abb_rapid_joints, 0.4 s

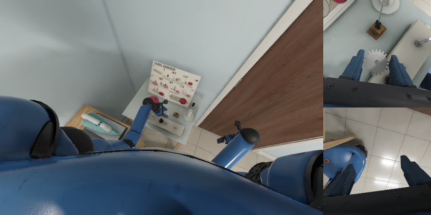R joints 38 -14 128 0 -107 134, 299 -385 171, 9 -7 -99, 14 -99 8, 94. L joints -8 3 86 33 -77 107, 481 38 76, 13 -55 -82, -97 -23 -1, 53. Torso joints 778. Base. Head 9 62. Camera 94 10 905, 46 8 -88, 16 -99 0
T_ROB_R: MoveAbsJ [37.9,-14.3,127.6,0.2,-106.9,133.8], vmax, fine, tool0;
T_ROB_R: g_MoveTo 94.0;
T_ROB_L: MoveAbsJ [-8.4,3.3,85.8,32.7,-76.9,107.4], vmax, fine, tool0;
T_ROB_L: g_MoveTo 52.6;
Set_torso [778.1];
Set_base [0.0,0.0,0.0];
Set_head [9.3,62.1];

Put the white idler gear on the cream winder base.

T_ROB_R: MoveAbsJ [37.9,-14.3,127.6,0.2,-106.9,133.9], vmax, fine, tool0;
T_ROB_L: MoveAbsJ [-8.9,0.1,89.6,37.1,-87.5,93.2], vmax, fine, tool0;
T_ROB_L: g_MoveTo 42.6;
Set_base [0.0,-0.1,0.0];
Set_head [9.2,62.1];
